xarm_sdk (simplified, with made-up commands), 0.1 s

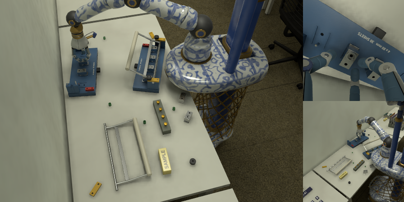R 634 -207 85, 2 0 -100, 16 99 1, 36, tips 0 -45 148, 12 11 146, -13 11 147. Base. Camera 553 1007 1158, -15 -60 -78, -97 25 0
arm.set_servo_cartesian([633.7, -207.5, 84.5, 179.6, 1.1, 170.7])
arm.set_gripper_position(216)
arm.move_thumb(0.0, -44.5, 147.7)
arm.move_index(12.4, 11.3, 146.4)
arm.move_middle(-12.7, 11.1, 146.7)
base.move(0.0, 0.0, 0.0)

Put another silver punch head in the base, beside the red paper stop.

arm.set_servo_cartesian([633.9, -207.4, 84.6, 179.6, 1.0, 170.6])
arm.set_gripper_position(197)
arm.move_thumb(0.0, -42.1, 146.7)
arm.move_index(13.5, 8.6, 146.5)
arm.move_middle(-13.2, 8.5, 146.7)
base.move(0.1, 0.1, 0.0)
